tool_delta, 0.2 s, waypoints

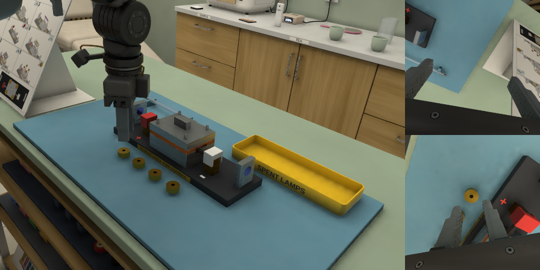R -126 336 621, 0 100 0, 3 0 100, 30. L -260 161 809, 0 100 0, -87 0 49, 110. Camera 1258, 3 48 88, 100 -7 0

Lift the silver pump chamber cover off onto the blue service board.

R433508443500500555500 L500500500500500500500
